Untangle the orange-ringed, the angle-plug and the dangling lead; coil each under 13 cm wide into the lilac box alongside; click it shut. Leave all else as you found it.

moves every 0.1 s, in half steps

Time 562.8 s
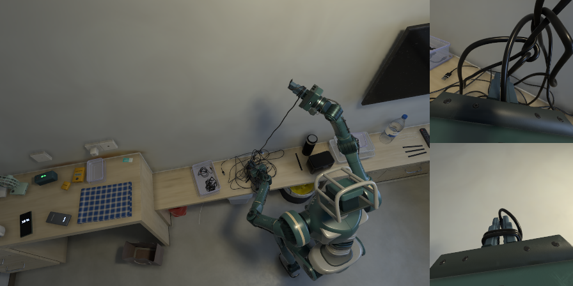C560 R563744459421477557527404500009e642823425 L528971481451531582586500551007e529936367

R500490498e501492496
R500490498e501490496
R502488499e501490496
R502488499e503490497
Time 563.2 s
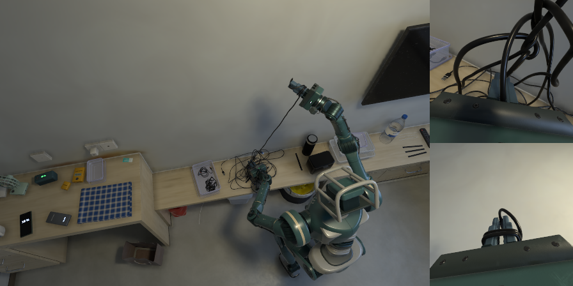C560 R563742459421477557528404500009e642821426 L528970481452530582586500551007e530934367

R500488498e503488495
R500488498e501488494
R502488499500500498500e501488496
R502488499e501488496
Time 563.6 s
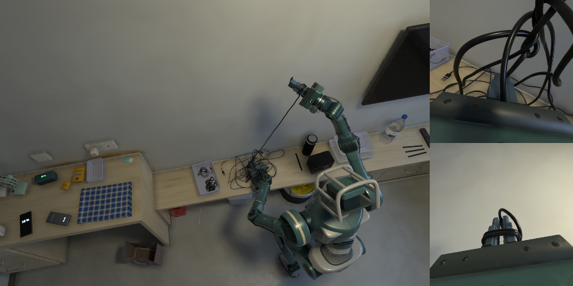C560 R563740459421477557528404500009e642819426 L528970481452530582586500551007e531933368

R504486499e501486494
R503484497e502484490
R503484497e502482490
R505484497e502482492
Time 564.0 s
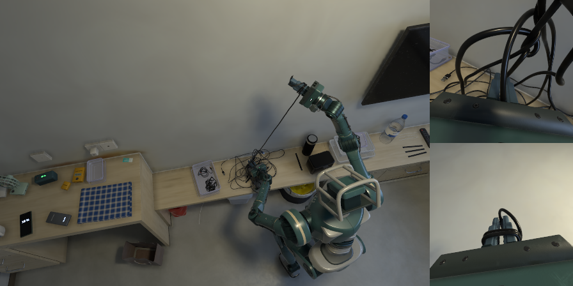C560 R563738460421477557528404500009e642817426 L528969481452530582586500551007e531931368

R500502500500500500500e500502500 L500500500500500500500e498502500
hold
hold
hold
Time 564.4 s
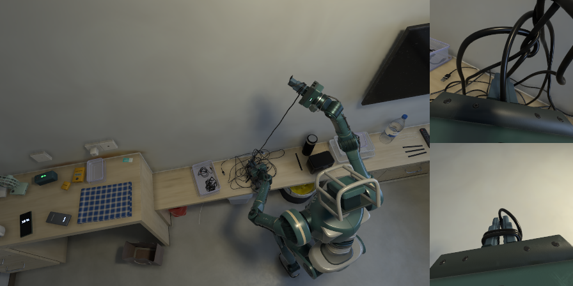C560 R563739460421476557529404500009e642818427 L528969481452529582586500551007e531931368

hold
hold
hold
L498504500
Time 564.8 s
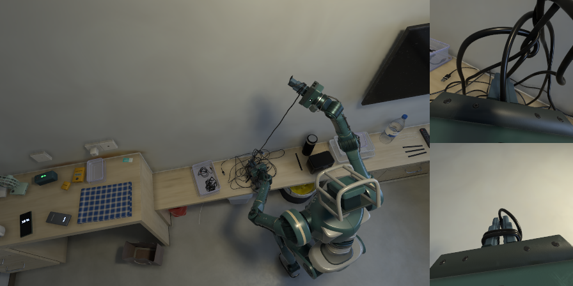C560 R563739460421476557529404500009e642818427 L528969481452529582586500551007e531931368

L500508500498500500500
L502512499496502499500
L504516499
R502498499 L502518499497502497500
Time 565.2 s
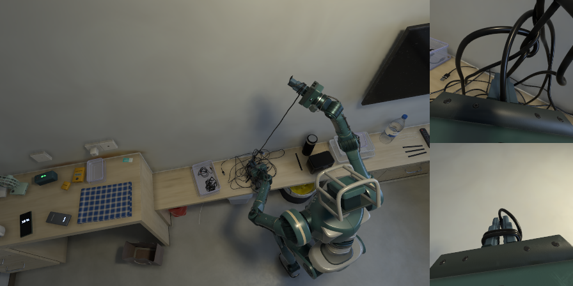C560 R562739460421476557529404500009e642818427 L529970481452530583587500550007e531931368

L502518499497504497500
L501520496
L503522497494502499500
L503524497494502499500
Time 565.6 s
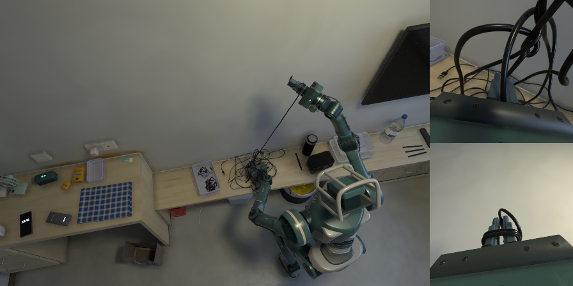C560 R562739460421476557530405500009e641819427 L530972481455532583588500548007e532932368

L501524496495504497500
L501526496495504497500
L501528496
L503528497494502499500
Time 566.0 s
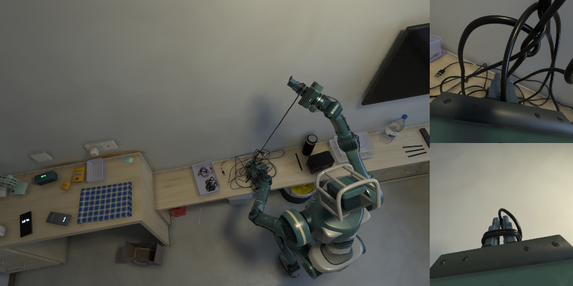C560 R562739460421475557530405500009e641819428 L531973482457533584589500546007e532932368

L501530494492502498500
L499530494493502496500
L501532494493502496500
L501532494494504499500
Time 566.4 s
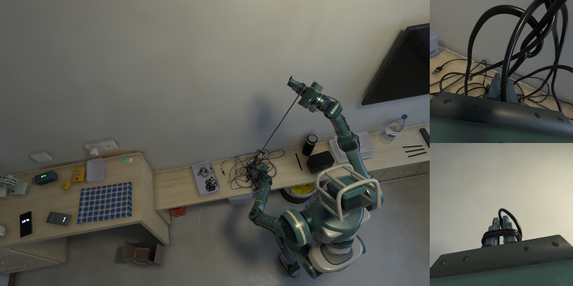C560 R562740460421475557530405500009e641819428 L533976481459536584590499544007e532932368

L501532494494504499500
L499530496
L501528496493502496500
L503524497
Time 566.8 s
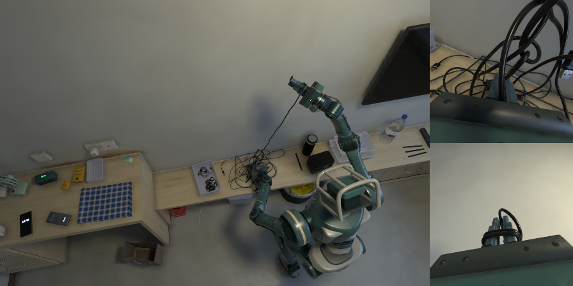C560 R563738460421475557529404499009e642818427 L533980481461539583590500543007e533932368

L504518499494504499500
L506516499496504499500
hold
hold
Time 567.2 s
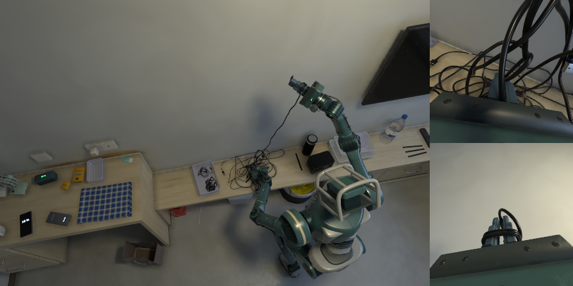C560 R563738460421476557529404500009e642818426 L534982481462541583591500541007e533933368

hold
hold
hold
hold
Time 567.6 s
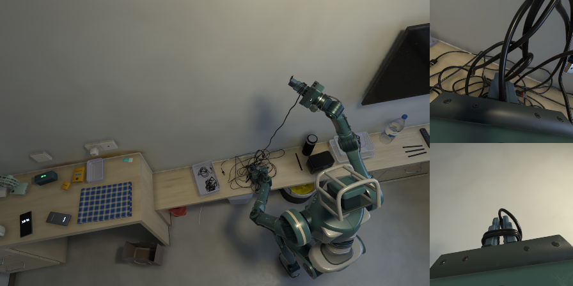C560 R563738460421476557529404500009e642818426 L534982481462541583591500541007e533933368

hold
hold
hold
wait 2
R500498500
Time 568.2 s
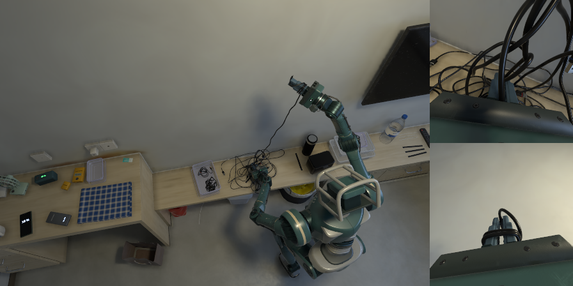C560 R563738460421476557529404500009e642818426 L534982481462541583591500541007e533933368

hold
R500496500
R500496500
R500496500e500496502 Le499492504
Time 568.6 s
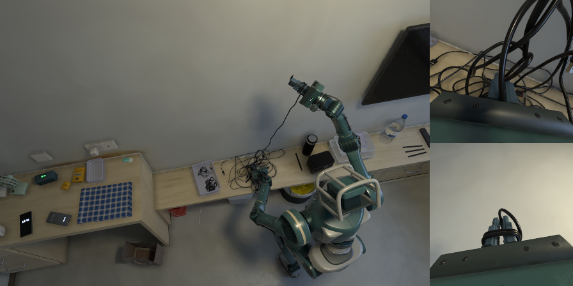C560 R563738460421476557529404500009e642817426 L534982481462541583591500541007e534933368

R500496500e501496504
R500496500e501494502
R500496500e500494500
R500494500e500494498
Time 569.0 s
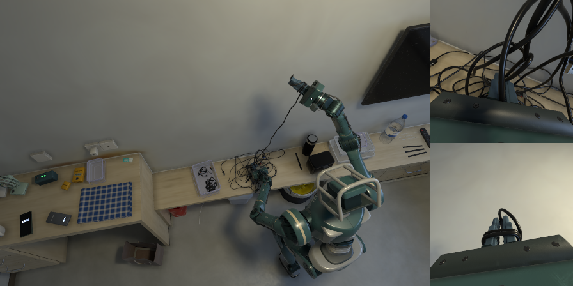C560 R563737460421476557529404500009e642816426 L534982481462541583591500541007e534931369

R500492500e500492498
R500492500e500492498
R500492500e500492500
R500494500e500492500
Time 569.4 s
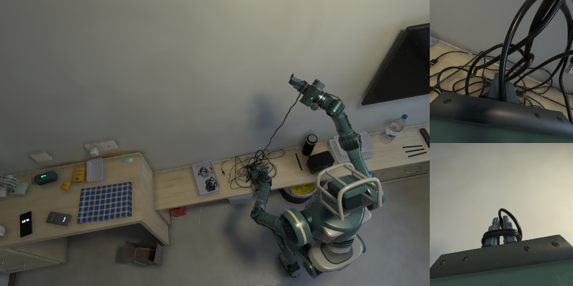C560 R563735460421476557529404500009e642815426 L534982481462541583591500541007e535930369

R500492500e500492498
R500492500e500490498
R500490500e500490498 L500504500
R500490500e500490498
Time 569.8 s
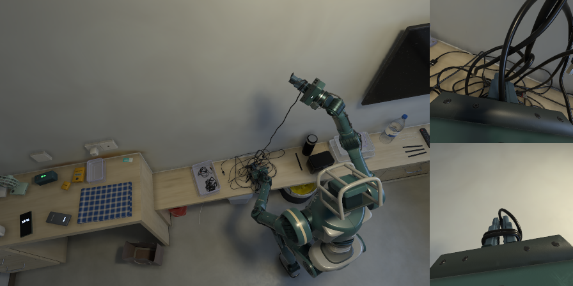C560 R563734460421476557529404500009e642813426 L534982481462541583591500541007e536928369

R500490500e500490498
R500490500e500490498
R500490500e500490498
R500490500e500490498
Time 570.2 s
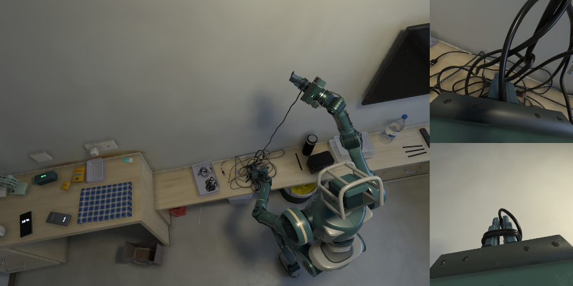C560 R563732460421476557529404500009e642811426 L534982481462541583591500541007e537927370

R500490500e500488498
R500488500e500488498
R500488500e500488498
R500488500e500488498
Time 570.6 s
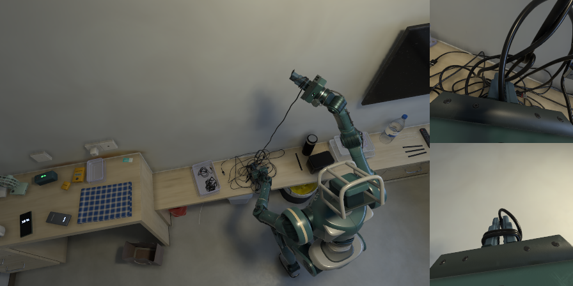C560 R563729460421476557529404500009e642809426 L534982481462541583591500541007e538925371

R500490500e500488498
R500488500e500488498
R502488500e500488498
R500488500e500486498
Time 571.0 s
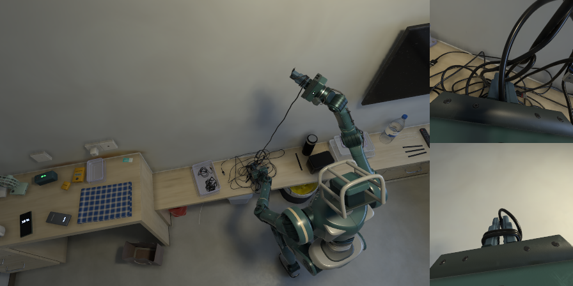C560 R563727460421476557529404500009e642807426 L534982481462541583591500541007e540923371

R500488500e500486498
R500488500e500486498
R500488500e500488498
R500488500e500488498
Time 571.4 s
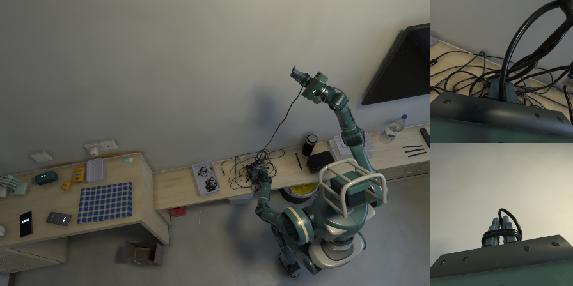C560 R563725460421476557529404500009e642804426 L534982481462541583591500541007e541921372

R500488500e500488498
R500490500e500488498
R500490500e500490498
R500490500e500488500
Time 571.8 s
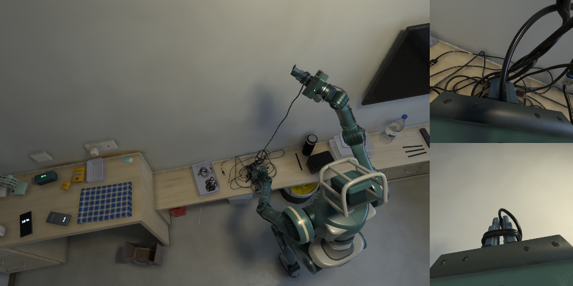C560 R563723460421476557529404500009e642802426 L534982481462541583591500541007e543919373

R500488500e500488500
R500490502e500488498
R500490502e500490498
R500490500e500490498
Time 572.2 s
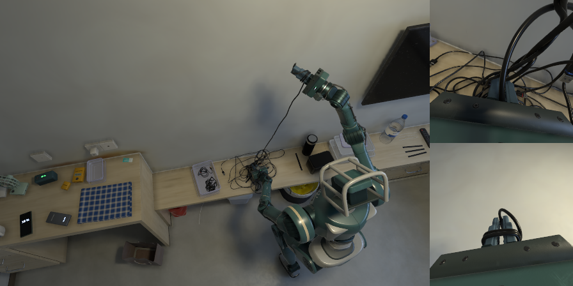C560 R563720460421476557529404500009e642800426 L534982481462541583591500541007e545916374

R500490498e499490498
R500490500e500490498
R500490500e500490498
R500490500e500490498
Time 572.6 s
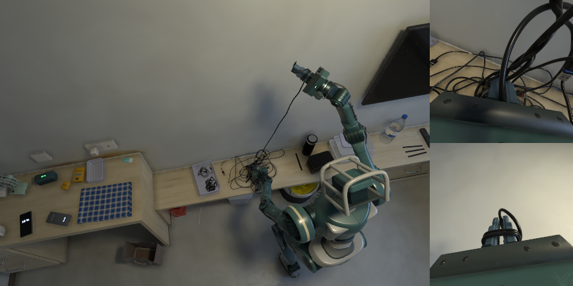C560 R563718460421476557529404500009e642798426 L534982481462541583591500541007e547914376

R500492500e500490498
R500492500e500490498
R500492500e500492498
R502492500e500492498
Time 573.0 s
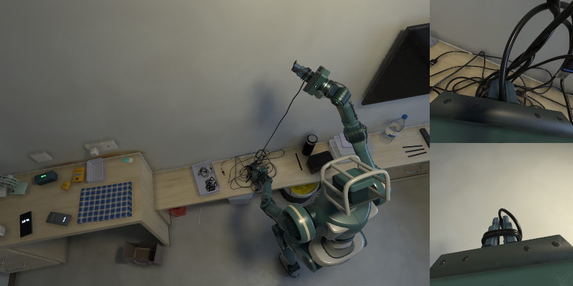C560 R563717460421476557529404500009e642796427 L534982481462541583591500541007e549912377

R500492500e500492498
R500494500
R500494500
R500494500 Le507494506
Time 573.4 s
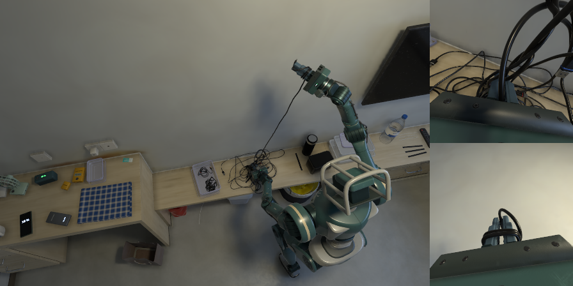C560 R563716460421476557529404500009e642795426 L534982481462541583591500541007e550911378

R500494498
R500496500
Le505496505
R500496500
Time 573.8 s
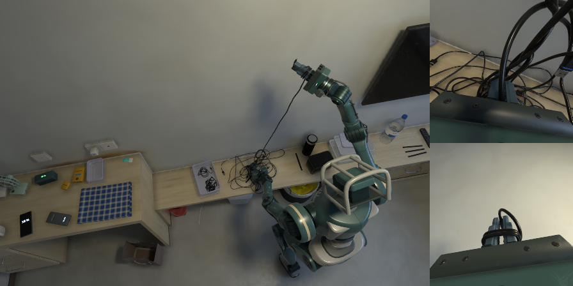C560 R563715460421476557529404500009e641794426 L534982481462541583591500541007e551910379

R502496500
hold
hold
hold
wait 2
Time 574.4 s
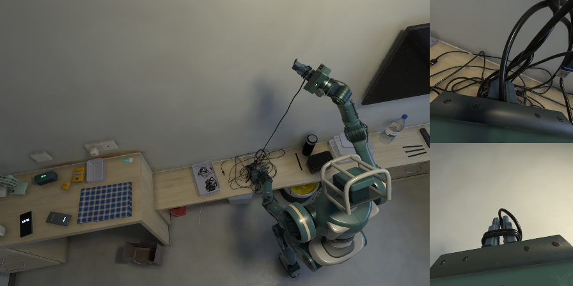C560 R563714460421476557529404500009e642794426 L534982481462541583591500541007e551910379

R504496499
R508494500502500500500
R512494501
R512494501501500502500
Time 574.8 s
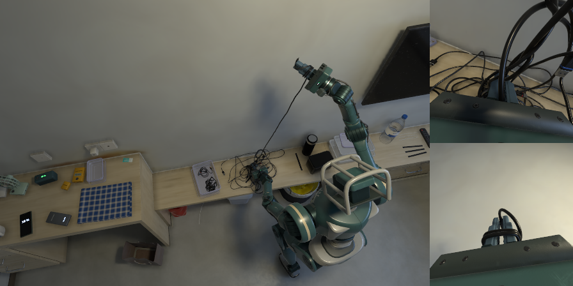C560 R565714460421475556530405499009e642794427 L534982481462541583591500541007e551910379

R513494499
R511494498502500500500
R510494500502500500500
R510494500
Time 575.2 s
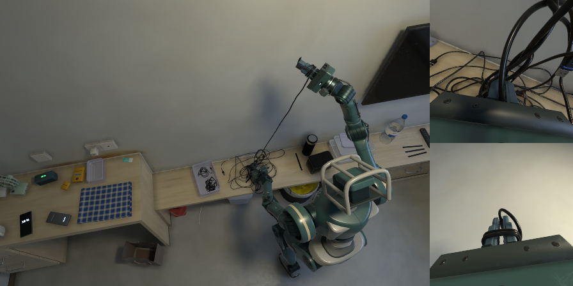C560 R567713460422473556531405498009e643795428 L534982481462541583591500541007e551910379

R512492501501500502500
R513492499
R512494501
R510494500502500500500
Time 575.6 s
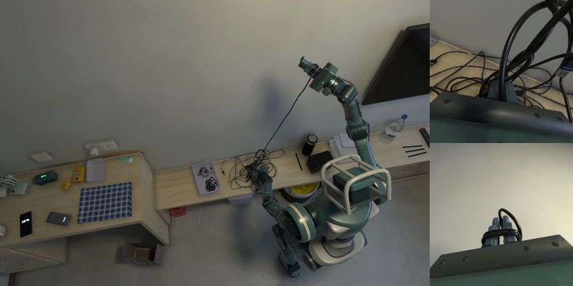C560 R569711460422471556533406497009e645795429 L534982481462541583591500541007e551910379

R511492498
R510494500502502500500
R513494499
R512494501500500500500
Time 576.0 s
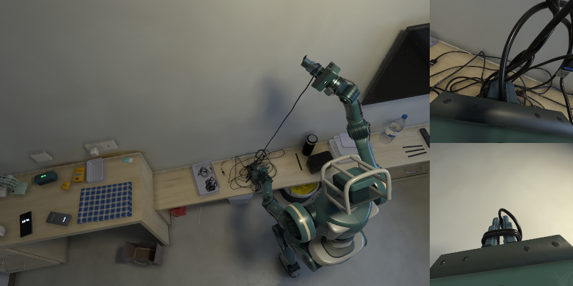C560 R571710460423469556534406495009e646795430 L534982481462541583591500541007e551910379

R512494501
R512494501500500500500
R510494500
R510494500500500500500
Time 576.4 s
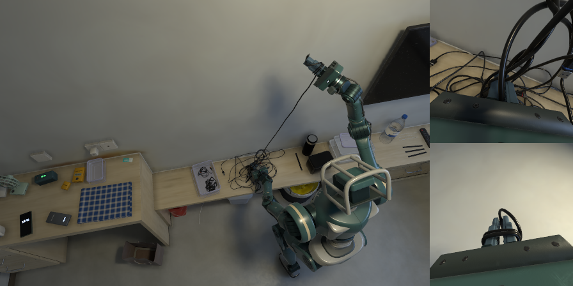C560 R574709460423469556535406495009e647795431 L534982481462541583591500541007e551910379

R510494500
R513496499
R513494499
R512494501
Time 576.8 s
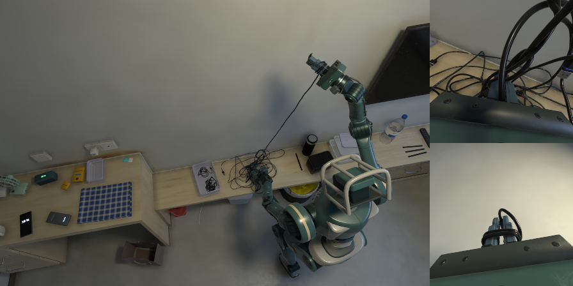C560 R576708460423468556535407495009e648795431 L534982481462541583591500541007e551910379

R510494500500500500500
R510494500
R510494500
R513494499502500499500
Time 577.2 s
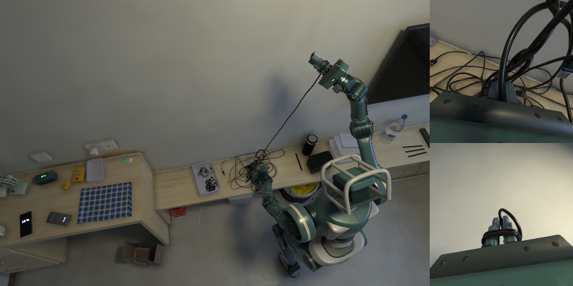C560 R578707460423467555536407495009e649795431 L534982481462541583591500541007e551910379

R513494499
R512496501
R510494500
R510494500500500500500
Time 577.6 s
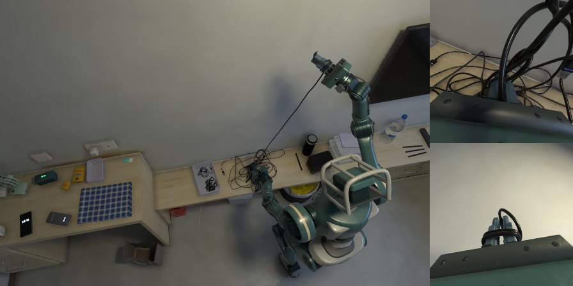C560 R581706460423467555536407494009e650795432 L534982481462541583591500541007e551910379

R512494501
R512494501
R513492499
R511492498
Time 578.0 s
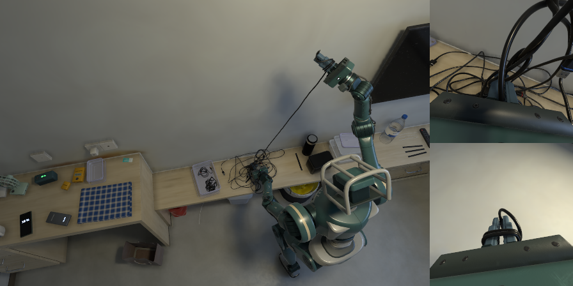C560 R583705460424466555537407494009e651794432 L534982481462541583591500541007e551910379

R513494499
R512494501500500500500
R513494499
R511494498
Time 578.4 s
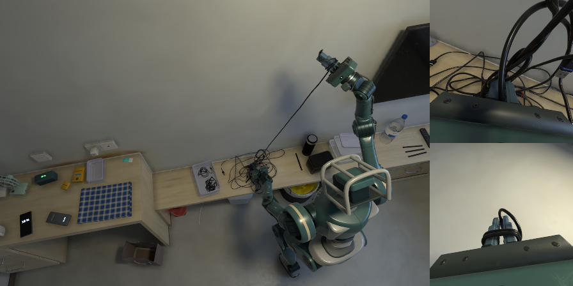C560 R586704460424465555538408494009e653794433 L535982481462540583591500541007e551910379

R512494501500502498500
R512494501
R512494501500500498500
R511492498
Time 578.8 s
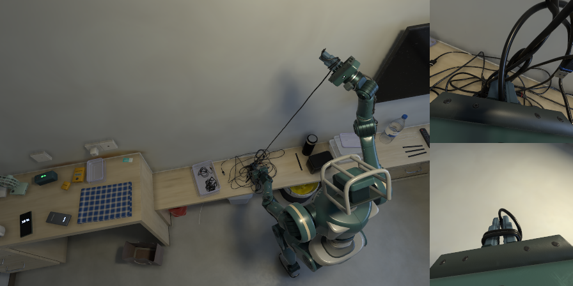C560 R588703460424465555538408493009e654794433 L535982481462540583591500541007e551910379

R511492498
R513494499
R512494501500500498500
R512494501
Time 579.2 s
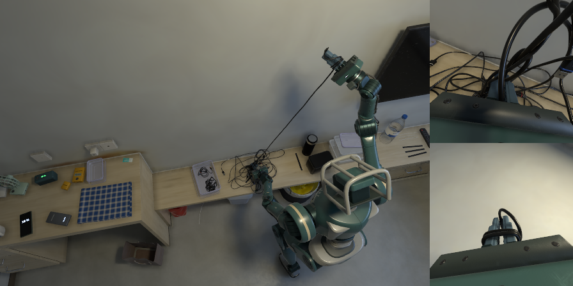C560 R590702460424464555538408493009e655794433 L535982481462540583591500541007e551910379

R512494501500500500500
R513494499
R512494501
R510494500
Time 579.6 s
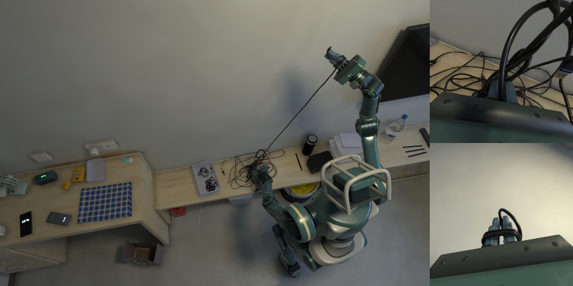C560 R593701460425463555539408493009e656794433 L535982481462540583591500541007e551910379

R510494500500502498500
R512492501
R513492499500500498500
R513492499
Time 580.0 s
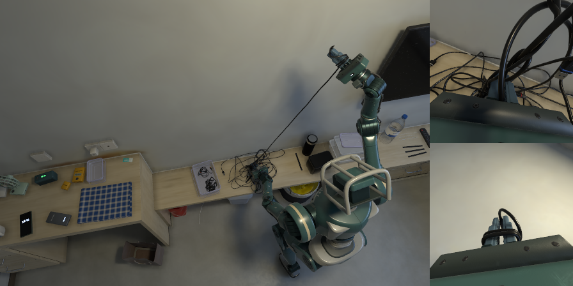C560 R595700460425463555540409492009e657793433 L535982481463540583591500541007e551910379

R511494498
R511494498500500498500
R513492499
R513492499
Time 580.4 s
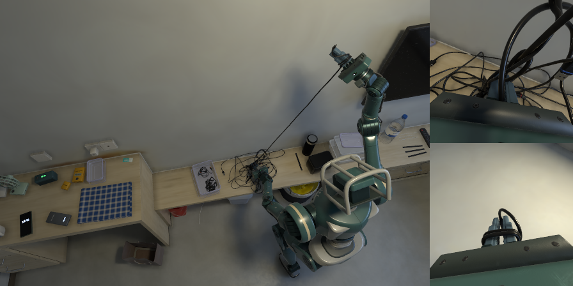C560 R597700460425462554540409492009e658793433 L535982481463540584591500541007e551910379

R513492499
R513492499
R515492499500500498500
R515492499
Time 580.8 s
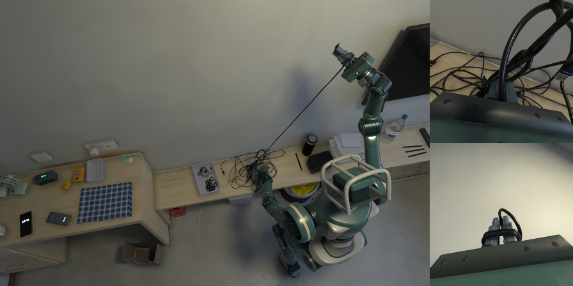C560 R600699460425462554540409492009e659793433 L535982481463540584591500541007e551910379

R513492499500500500500
R513492497
R511492497
R513492499
